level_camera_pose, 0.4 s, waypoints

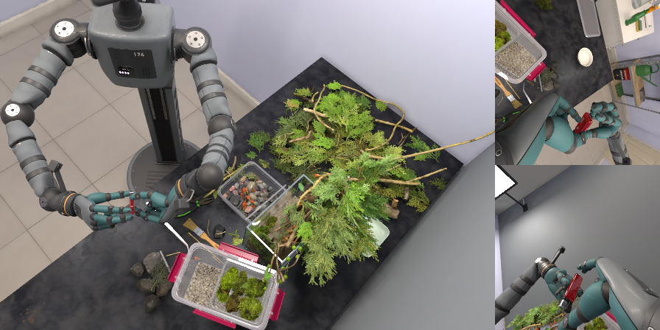R -231 911 371, 98 9 20, 21 -64 -73, 96, tips 15 -12 123, 23 106 124, 6 106 125, -10 40 66, -22 39 60. L -210 907 368, -95 21 24, -4 -82 57, 11, tips 15 -27 124, 15 -62 126, 7 -45 63, -10 -43 56, -22 -42 51. Camera 2042, 7 88 47, 100 -8 0
R442728343598509520521436427096t500500500i500500500m500500500r500500500l500500500 L448727342405521524496418557011t500500500i500500500m500500500r500500500l500500500

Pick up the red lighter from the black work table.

R449728344598509520521435427096l500501501 L448727342405521524496418557000t501492498i501508497r501501501
